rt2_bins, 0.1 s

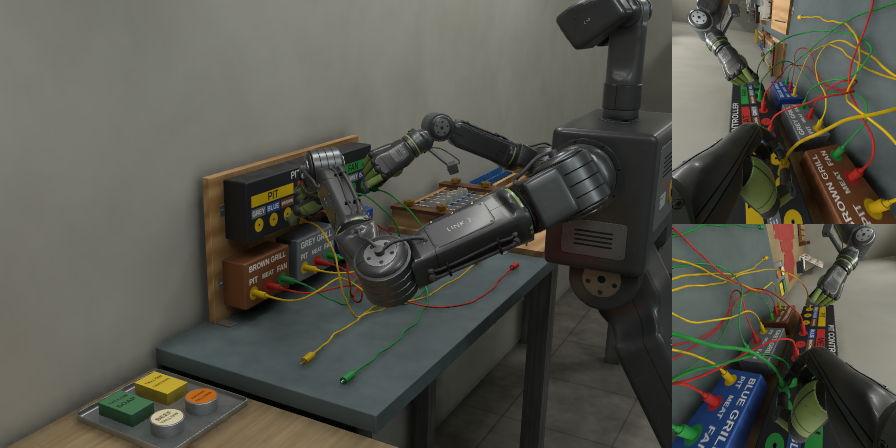R 620 -157 208, 70 -3 -71, 5 100 1, 3, tips 17 34 106, 18 59 108, 6 45 63, -10 43 56, -22 41 51. L 616 153 206, 72 4 -70, -4 100 1, 3, tips 18 -34 106, 19 -58 108, 6 -45 63, -10 -43 56, -22 -42 51. Base. Camera -276 1438 653, 50 -82 -28, -85 -52 0

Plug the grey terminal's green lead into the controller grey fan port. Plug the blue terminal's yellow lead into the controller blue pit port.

0 129 128 128 128 128 128 255 128 128 128 128 128 128 128 128 128 128 128 128 128 128 128 129 128 127 128 128 126 255 128 129 129 128 126 129 128 128 128 128 128 128 128 128 128 128 128 128
